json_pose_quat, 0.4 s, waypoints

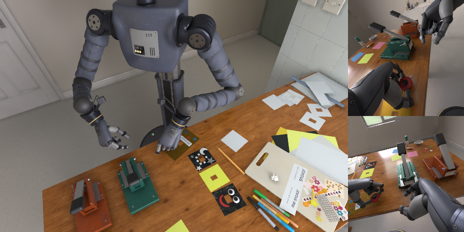R 444 11 81, -36 59 -72, 92 34 -18, 17, tips 15 25 124, 15 69 126, 7 44 73, -10 42 64, -22 40 58. L 387 146 21, -5 -30 -95, -99 14 1, 22, tips 17 -22 107, 17 -72 108, 7 -45 63, -10 -43 56, -22 -41 51. Camera 819 392 766, -61 -25 -75, -32 95 -6
{"right": {"position": [0.444, 0.011, 0.081], "rotation": [0.345, -0.557, -0.742, -0.139], "gripper": 0.017, "thumb": [0.015, 0.025, 0.124], "index": [0.015, 0.069, 0.126], "middle": [0.007, 0.044, 0.073], "ring": [-0.010, 0.042, 0.064], "little": [-0.022, 0.040, 0.058]}, "left": {"position": [0.387, 0.146, 0.021], "rotation": [0.120, 0.650, -0.744, 0.094], "gripper": 0.022, "thumb": [0.017, -0.022, 0.107], "index": [0.017, -0.072, 0.108], "middle": [0.007, -0.045, 0.063], "ring": [-0.010, -0.043, 0.056], "little": [-0.022, -0.041, 0.051]}}

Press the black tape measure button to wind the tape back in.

{"right": {"position": [0.450, -0.008, 0.095], "rotation": [0.346, -0.557, -0.742, -0.139], "gripper": 0.018, "thumb": [0.015, 0.024, 0.124], "middle": [0.007, 0.044, 0.074], "ring": [-0.010, 0.041, 0.065], "little": [-0.021, 0.039, 0.059]}, "left": {"position": [0.352, 0.203, 0.016], "rotation": [0.128, 0.591, -0.792, 0.085], "gripper": 0.007, "thumb": [0.017, -0.034, 0.102], "index": [0.018, -0.060, 0.104], "little": [-0.021, -0.041, 0.052]}}
